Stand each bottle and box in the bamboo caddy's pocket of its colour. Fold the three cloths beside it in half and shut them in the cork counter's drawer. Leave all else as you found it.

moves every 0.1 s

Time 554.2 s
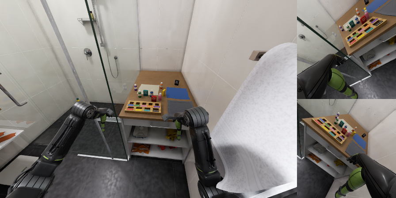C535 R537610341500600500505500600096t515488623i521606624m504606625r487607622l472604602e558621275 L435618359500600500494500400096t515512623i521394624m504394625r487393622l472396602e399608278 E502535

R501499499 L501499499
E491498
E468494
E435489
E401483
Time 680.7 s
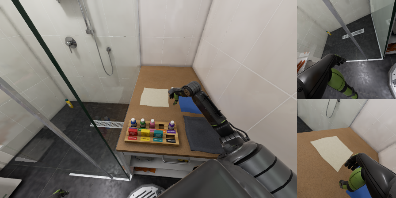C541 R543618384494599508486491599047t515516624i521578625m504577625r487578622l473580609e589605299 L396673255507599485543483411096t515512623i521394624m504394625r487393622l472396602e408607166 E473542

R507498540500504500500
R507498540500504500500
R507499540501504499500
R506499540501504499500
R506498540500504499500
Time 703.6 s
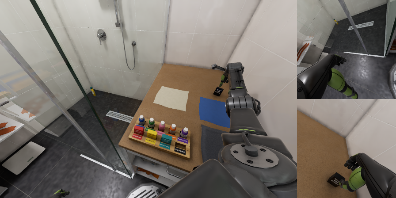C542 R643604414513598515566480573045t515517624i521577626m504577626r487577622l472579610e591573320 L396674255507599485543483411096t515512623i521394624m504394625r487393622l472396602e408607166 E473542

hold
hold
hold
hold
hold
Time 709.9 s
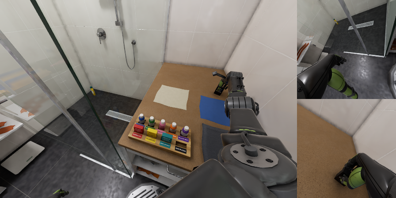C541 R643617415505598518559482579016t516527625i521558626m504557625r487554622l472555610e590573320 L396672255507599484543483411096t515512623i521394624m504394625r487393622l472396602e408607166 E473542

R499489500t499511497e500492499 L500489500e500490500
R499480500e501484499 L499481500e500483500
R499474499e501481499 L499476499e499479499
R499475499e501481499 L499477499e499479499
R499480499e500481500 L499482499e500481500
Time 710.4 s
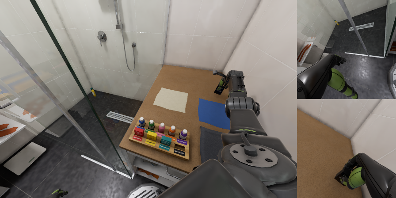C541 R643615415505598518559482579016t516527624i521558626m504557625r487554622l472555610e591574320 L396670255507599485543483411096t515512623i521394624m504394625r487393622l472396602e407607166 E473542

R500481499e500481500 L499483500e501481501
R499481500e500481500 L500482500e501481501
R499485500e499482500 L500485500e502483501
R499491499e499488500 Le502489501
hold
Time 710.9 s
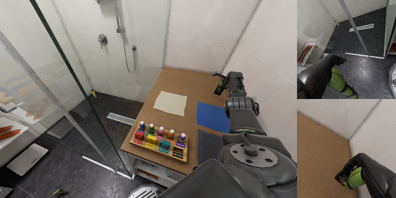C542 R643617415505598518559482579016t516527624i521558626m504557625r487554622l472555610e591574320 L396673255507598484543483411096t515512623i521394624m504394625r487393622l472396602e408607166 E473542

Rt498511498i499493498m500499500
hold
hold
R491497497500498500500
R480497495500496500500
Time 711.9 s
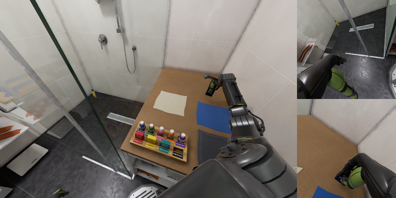C541 R620616410502598519544482588016t515527625i521558626m504557625r487554622l472555610e596588307 L396673255507599484543483411096t515512623i521394624m504394625r487393622l472396602e408607166 E473542

R460497490500490500500
R460497491500491500500
R460497491500491501500
R460497491500490501500
R460497491500490501500
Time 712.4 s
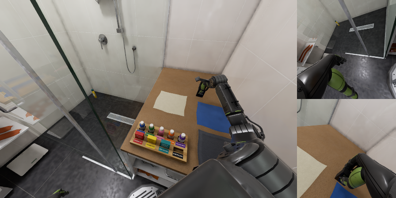C541 R600615406499598520529481594016t515527625i521558626m504557625r487554622l472555610e597595301 L396672255507599484543483411096t515512623i521394624m504394625r487393622l472396602e408607166 E473542

R461497490499491500500
R461496490500491500500
R460497491500490500500
R459497491500490501500
R461496491500491501500
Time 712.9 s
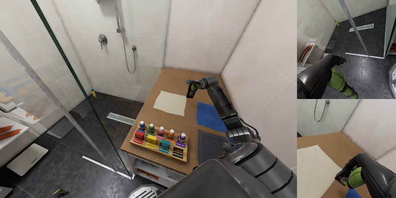C541 R576614401495598519510481598016t515527625i521558626m504557625r487554622l472555610e595599299 L396672255507599484543483411096t515512623i521394624m504394625r487393622l472396602e408607166 E473542

R461497490500491500500
R461497491500491500500
R461497491500491500500
R461497491500490501500
R462497491499491501500
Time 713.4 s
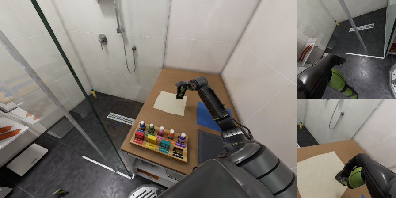C541 R555613397492598518493482598016t515527625i521558626m504557625r487554622l472555610e591601301 L396673255507599484543483411096t515512623i521394624m504394625r487393622l472396602e408607166 E473542

R470498492499493500500
R479498495500495500500
R489499497
hold
hold
hold
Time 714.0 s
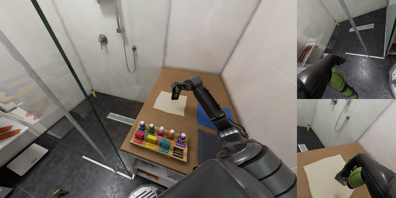C541 R547613395491598517487482598016t515527625i521558626m504557625r487554622l472555610e589602303 L396673255507599484543483411096t515512623i521394624m504394625r487393622l472396602e408607166 E473542

hold
B500501499
B497507492
B492520479
B488534465
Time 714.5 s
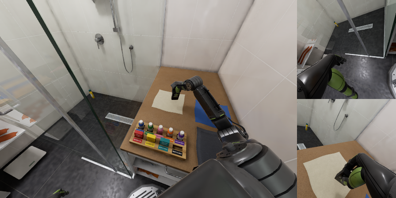C542 R546614394490598516488483598016t515527625i521558626m504557625r487554622l472555610e587602303 L395672254507598484543483412096t515512623i521394624m504394625r487393622l472396602e408606164 E473542

B484545453
B482552446
B481555443
B482553445
B484547451
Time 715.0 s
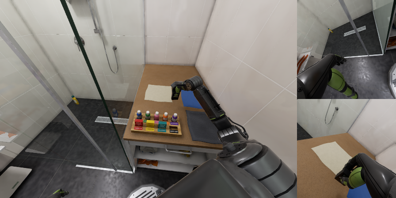C541 R547612396491598517487482597016t515527625i521558626m504557625r487554622l472555610e590602308 L397673256507599485543483411096t515512623i521394624m504394625r487393622l472396602e412607168 E473542

L501499502 B487537460
B491525472
B496511487
hold
hold
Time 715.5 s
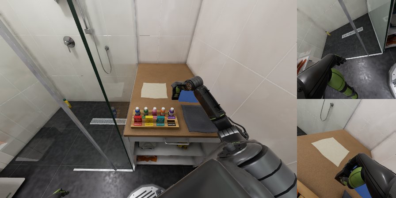C541 R548613396491598517488482598016t515527625i521558626m504557625r487554622l472555610e589602303 L397672255507599485543483411096t515512623i521394624m504394625r487393622l472396602e409607167 E473542

hold
hold
hold
hold
hold
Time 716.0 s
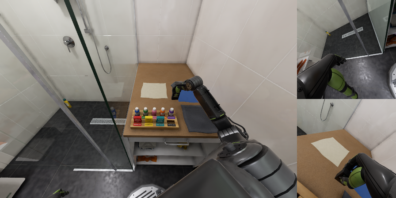C541 R547613395491598517487482598016t515527625i521558626m504557625r487554622l472555610e589602303 L396673255507599485543483411096t515512623i521394624m504394625r487393622l472396602e408607166 E473542

Rt498511497i500494498
hold
hold
Re491508500
Re479517500
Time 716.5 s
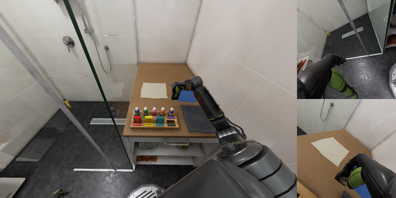C541 R547613395490598517487482598016t514527625i521558626m504557625r487554622l472555610e587603303 L396672255507599484543483411096t515512623i521394624m504394625r487393622l472396602e408607166 E473542

Re472520500
Re470519501
R500499500e469517502
Re470514502
hold
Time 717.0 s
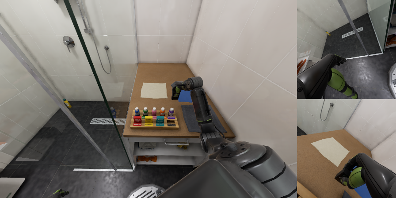C541 R547613395490598517487482598016t514527625i521558626m504557625r487554622l472555610e571613304 L396673255507599485543483411096t515512623i521394624m504394625r487393622l472396602e408607166 E473542

Re493503501
hold
hold
hold
R500496492
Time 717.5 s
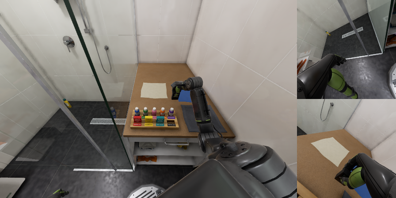C541 R547613395491598517487482598016t514527625i521558626m504557625r487554622l472555610e569614304 L396672255507599484543483411096t515512623i521394624m504394625r487393622l472396602e408607166 E473542

R501494484499501499500
R502492476499502499500
R502490471499503499500
R501490469498503498500
R499490469498502498500
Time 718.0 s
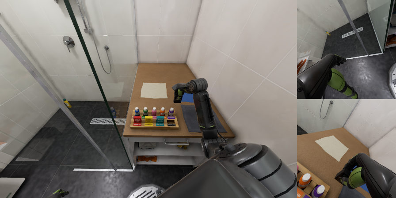C541 R548608381494599515491484598016t514527625i521558626m504557625r487554622l472555610e572616299 L396672255507599485543483411096t515512623i521394624m504394625r487393622l472396602e408607166 E473542

R496492470498501499500
R491496470
R487498470
R486499471
R485499471
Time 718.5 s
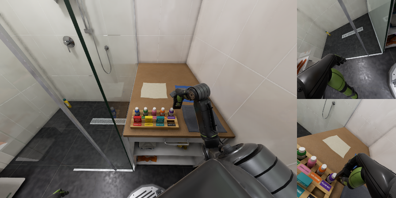C541 R542607364495599514492485599016t514527625i521558626m504557625r487554622l472555610e572620292 L396672255507599485543483411096t515512623i521394624m504394625r487393622l472396602e408607166 E473542

R485500472
R486503475
R488507478t500511497m500500499
R492516486
R495525494
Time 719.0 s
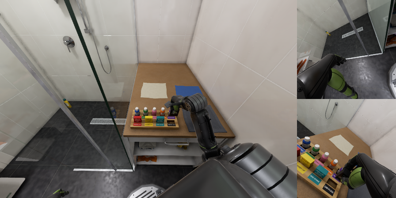C541 R535612354495599514492486599016t514527624i521558626m504558625r487554622l472555610e570624284 L396672255507599485543483411096t515512623i521394624m504394625r487393622l472396602e408607166 E473542

R497530498
R498530500
R499525500
R499517500t502511498m500499501
R500508500
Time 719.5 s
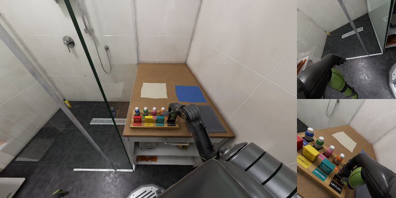C541 R534625353495599514492486599016t514527625i521558626m504558625r487554622l472555610e570627271 L396672255507599485543483411096t515512623i521394624m504394625r487393622l472396602e408607166 E473542

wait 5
R500500501
hold
hold
hold
R501500501
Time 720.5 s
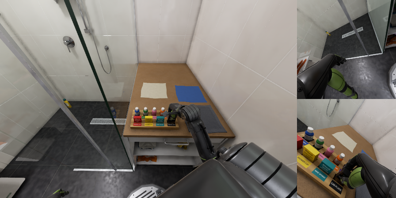C541 R534625353495599514492486599016t515527625i521558626m504557626r487554622l472555610e570627271 L396672255507599485543483411096t515512623i521394624m504394625r487393622l472396602e408607166 E473542

R501501502
R501502502
R501503501
R500504500
R500504500
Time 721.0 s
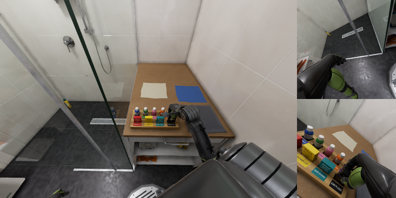C541 R535627354495599514492486599016t515527625i521558626m504557626r487554622l472555610e570627270 L396672255507599485543483411096t515512623i521394624m504394625r487393622l472396602e408607166 E473542

R500504500
R500504500
R500499501
R501499501
hold
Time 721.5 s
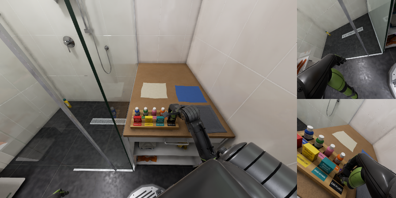C541 R535627354495599514492486599016t515527625i521558626m504557626r487554622l472555610e570627270 L396672255507599485543483411096t515512623i521394624m504394625r487393622l472396602e408607166 E473542

R500500500
hold
hold
hold
R500500500
R499500499
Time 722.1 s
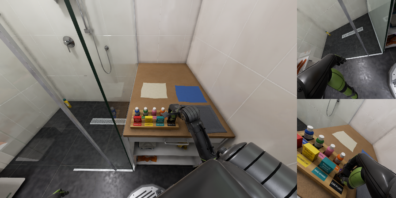C541 R535627354495599514492486599016t515527625i521558626m504557626r487554622l472555610e570627270 L396672255507599485543483411096t515512623i521394624m504394625r487393622l472396602e408607166 E473542

R499502499
R500504500t501511497m500499499
R500505500
R500499501
hold
